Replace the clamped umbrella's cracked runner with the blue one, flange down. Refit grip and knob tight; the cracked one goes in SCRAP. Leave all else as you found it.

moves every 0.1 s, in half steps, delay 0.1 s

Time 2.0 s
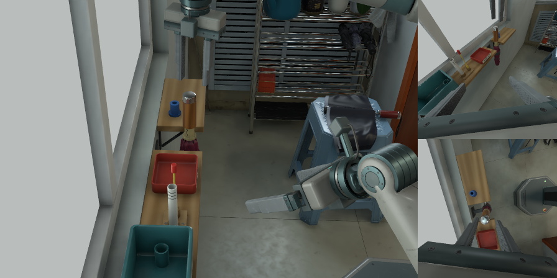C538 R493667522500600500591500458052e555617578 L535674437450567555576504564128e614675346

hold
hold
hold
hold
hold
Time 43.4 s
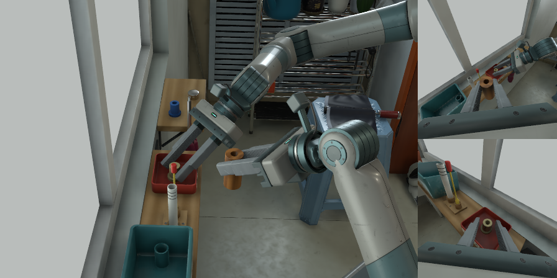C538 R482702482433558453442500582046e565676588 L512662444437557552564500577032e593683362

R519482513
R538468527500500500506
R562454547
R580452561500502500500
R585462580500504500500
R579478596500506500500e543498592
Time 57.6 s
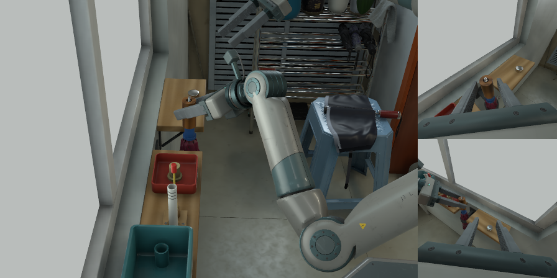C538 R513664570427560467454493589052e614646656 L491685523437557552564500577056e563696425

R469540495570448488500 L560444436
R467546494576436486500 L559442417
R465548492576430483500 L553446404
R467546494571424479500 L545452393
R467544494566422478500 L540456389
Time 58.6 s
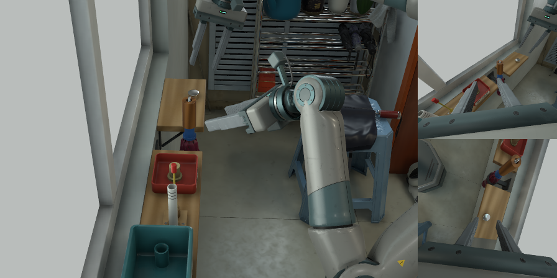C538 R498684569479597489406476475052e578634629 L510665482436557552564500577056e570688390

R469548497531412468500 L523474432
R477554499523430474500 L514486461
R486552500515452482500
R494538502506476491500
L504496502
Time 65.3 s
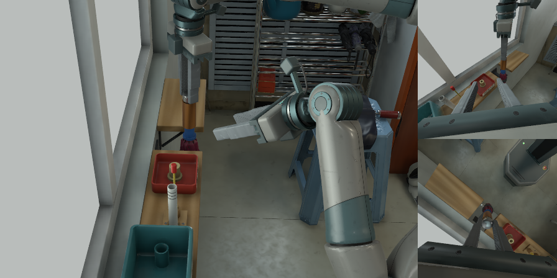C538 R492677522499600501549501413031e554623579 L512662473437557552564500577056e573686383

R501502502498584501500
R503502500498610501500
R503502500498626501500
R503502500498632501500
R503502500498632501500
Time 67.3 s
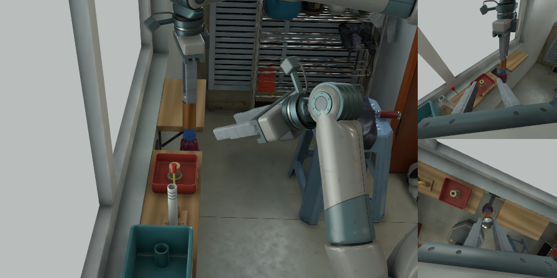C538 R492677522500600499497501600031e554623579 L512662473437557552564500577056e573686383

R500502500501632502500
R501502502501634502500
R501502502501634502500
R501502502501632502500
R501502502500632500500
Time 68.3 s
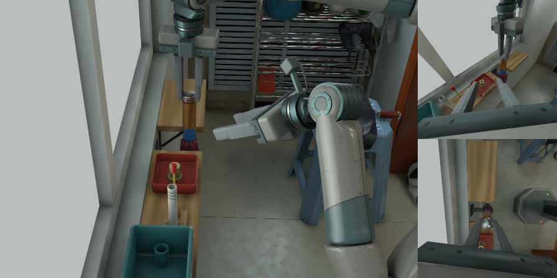C538 R492677522499600500595501468031e554623579 L512662473437557552564500577056e573686383

hold
R501502502500504500500
hold
hold
R501502502500500500512
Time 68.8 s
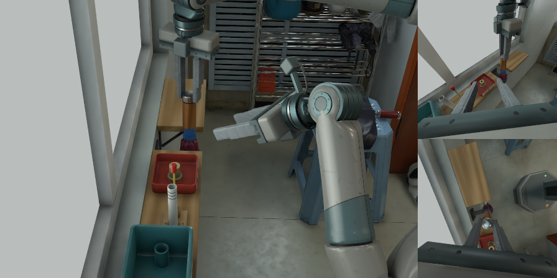C538 R492677522499600500590501456031e554623579 L512662473437557552564500577056e573686383

hold
hold
hold
R506496501501494502500
R504498502501458502500
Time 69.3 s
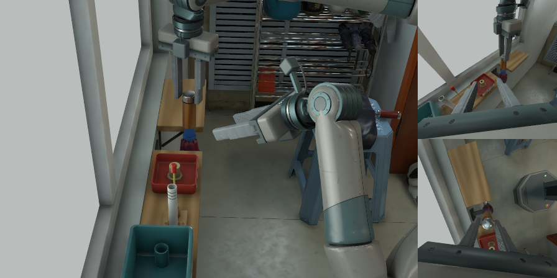C538 R491678522500600500590500457043e554623579 L512662473437557552564500577056e573686383

R504498502500414500500
R501498502500382500500
R503498500500372500500
R503498500500370500500
R504498502500368500500
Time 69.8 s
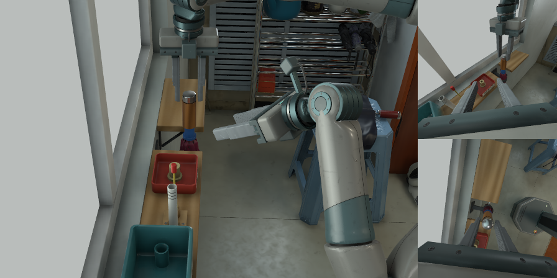C538 R491677522499600500597501523043e554623579 L512662473437557552564500577056e573686383

R504496502500368500500
R502498503500368500500
R502496503500368500500
R502498503500368500500
R503498500500368500500
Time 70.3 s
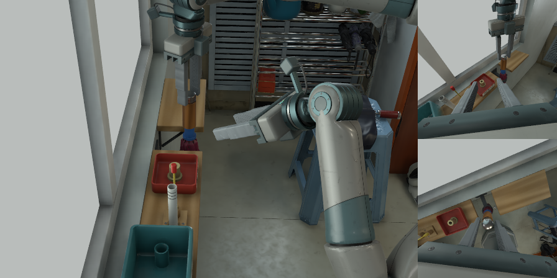C538 R492677522500600500535500594043e554623579 L512662473437557552564500577056e573686383

R503498500501370502500
R503498500501370502500
R504496502500368500500
R502496503502368499500
R502498503502368499500
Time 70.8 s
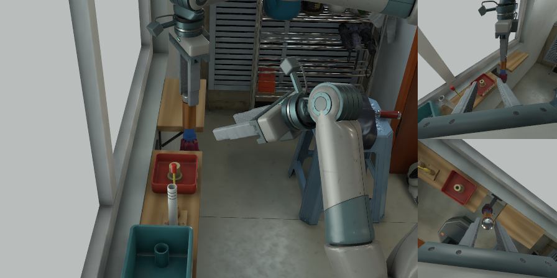C538 R492677522500600500441500581043e554623579 L512662473437557552564500577056e573686383

R503498500500368500500
R504498502500368500500
R504498502500368500500
R502498503500370500500
R502498503500370500500
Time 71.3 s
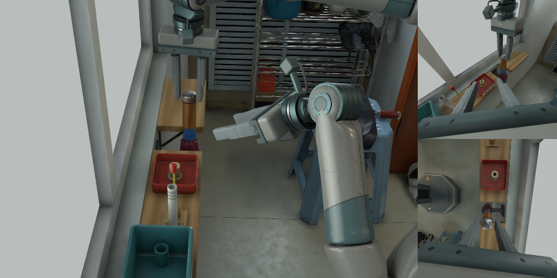C538 R492677522500600501400500496043e554623579 L512662473437557552564500577056e573686383

R501498502500368500500
R503498500502368499500
R503496500502376499500
R504496502500412500500
R504498502500454500500
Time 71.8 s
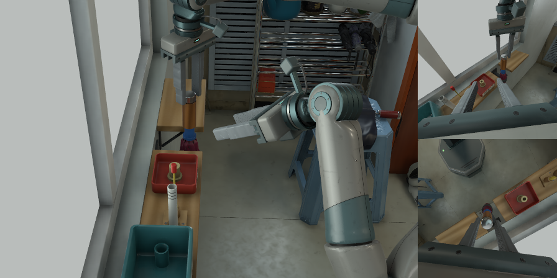C538 R491677522500600501445500416043e554623579 L512662473437557552564500577056e573686383

hold
R504498502500498500460
R501498502500500500460
R501498502500500500462
hold
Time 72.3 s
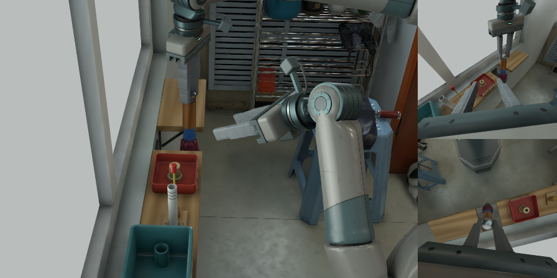C538 R492677522500600501456501410031e554623579 L512662473437557552564500577056e573686383

R501498502500508500500
R501498502500544500500
R501498502498586501500
R503498500498618501500
R503498500498630501500
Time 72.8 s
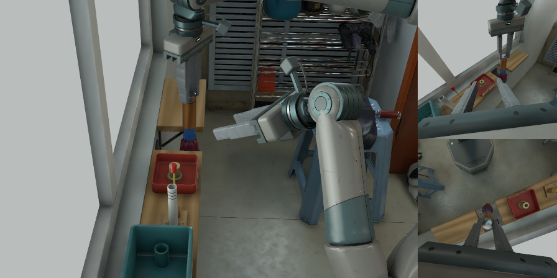C538 R492677522500600501432500427031e554623579 L512662473437557552564500577056e573686383

R503498500498632501500
R503498500500632503500
R503498500500632503500
R503498500500632503500
R503498500500630503500
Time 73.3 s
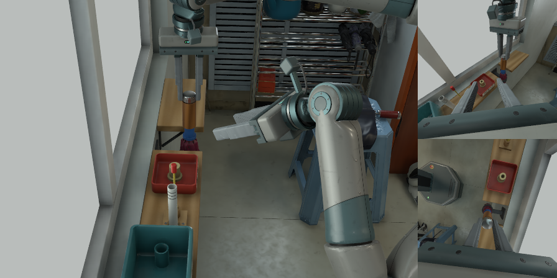C538 R492677522500600501401500516031e554623578 L512662473437557552564500577056e573686383

R501498502500630503500
R501498502500632503500
R501498502500632503500
R501498502500632503500
R501498502501632502500
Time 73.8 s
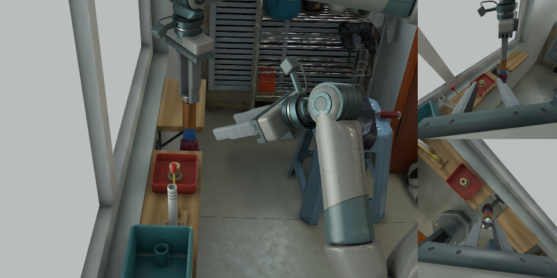C538 R492677522500600500458500591031e554623579 L512662473437557552564500577056e573686383

R501498502501632502500
R501498502501632502500
R501498502501632502500
R501498502501632502500
R501498502500632500500
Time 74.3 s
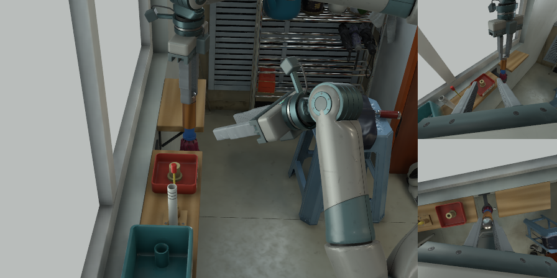C538 R492677522500600500553500585031e554622579 L512662473437557552564500577056e573686383

R501498502498632501500
R501498502498632501500
R501498502498632501500
R501498502498632501500
R501498502500624503500e498508497
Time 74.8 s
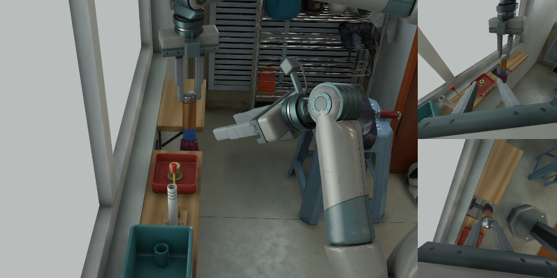C538 R492677522500600500600500504031e554622579 L512662473437557552564500577056e573686383

R501498502500588503500
R501498502501546502500
hold
hold
hold
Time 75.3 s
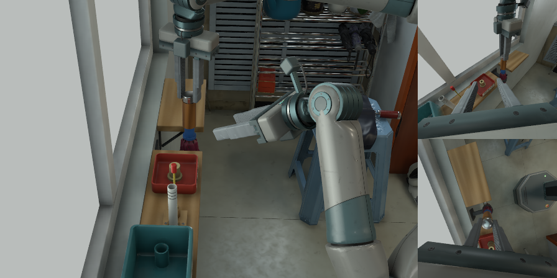C538 R492677522500600500590500456031e554623579 L512662473437557552564500577056e574685383

R501498502500500503512
hold
hold
R504498502500500500500
R504498502500492500500
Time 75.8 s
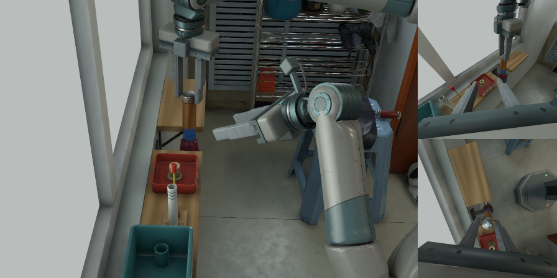C538 R491677522499600500590501456043e554623580 L512662473437557552564500577056e574685383

R503498500500456500500
R503498500500414500500
R503498500502384499500
R504498502502372499500
R504498502500370500500
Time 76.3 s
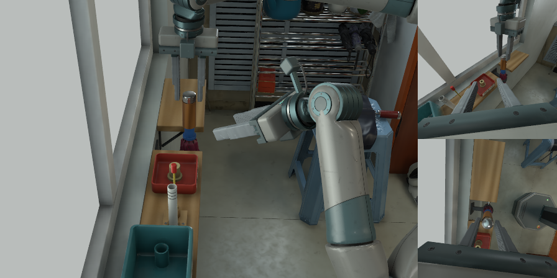C538 R491677522500600500599500514043e554623579 L512662473437557552564500577056e574685383

R504498502500368500500
R502498503500368500500
R502498503500368500500
R501498502500368500500
R503498500500368500500
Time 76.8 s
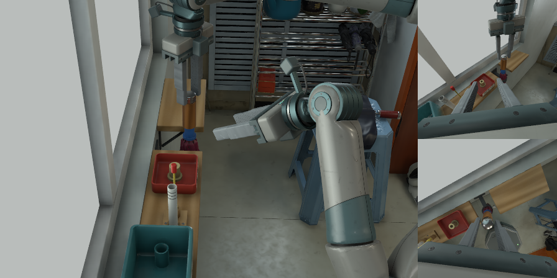C538 R491677522500600500544500590043e554623579 L512662473437557552564500577056e574685383

R503498500500368500500
R504498502500370500500
R504498502500370500500
R504498502500368500500
R502498503500368500500
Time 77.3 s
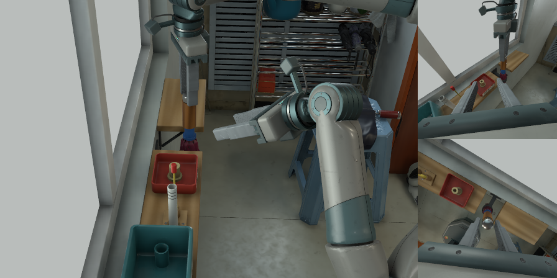C538 R492677522500600500450500586043e554623579 L512662473437557552564500577056e574685383

R502498503500368500500
R502498503500368500500
R503498500500368500500
R503498500500368500500
R503498500500370500500
